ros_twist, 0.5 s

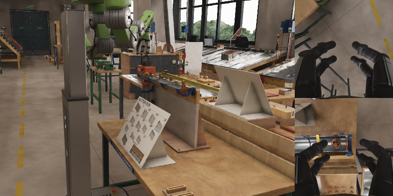R 394 263 504, -18 -1 -98, 1 100 -1, 66, tips 18 -41 147, 18 41 147, -18 41 146, -18 -41 147. L 32 591 352, 0 0 -100, -82 57 0, 33, tips 19 24 146, 18 -25 147, -18 -24 147, -18 24 147. Base. Camera -347 -1621 647, 38 90 -22, 92 -38 2

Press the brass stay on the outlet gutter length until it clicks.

finished: true
